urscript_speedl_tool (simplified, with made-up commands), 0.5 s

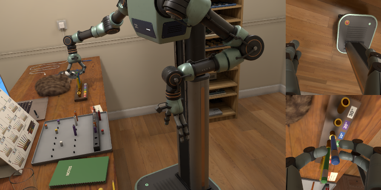R -494 565 1721, 7 98 -16, 86 2 52, 19, tips 0 -19 130, 12 17 131, -12 17 131. L 79 588 960, 0 100 0, -40 0 92, 126, tips 0 75 145, 12 -74 147, -12 -74 147. Base. Camera 1429, -4 40 92, 100 9 0

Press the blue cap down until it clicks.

right: speedl(in_tool([0.002, 0.001, 0.088, 0.06, 0.02, 0.01]), a=5)
right: rq_move(214)
right: set_thumb([0.000, 0.000, 0.000])
right: set_index([0.000, 0.000, 0.000])
right: set_middle([0.000, 0.000, 0.000])
left: speedl(in_tool([0.000, 0.000, 0.000, 0.00, 0.00, 0.00]), a=5)
left: rq_move(0)
left: set_thumb([0.000, 0.000, 0.000])
left: set_index([0.000, 0.000, 0.000])
left: set_middle([0.000, 0.000, 0.000])
set_base([0.000, 0.000, 0.000])
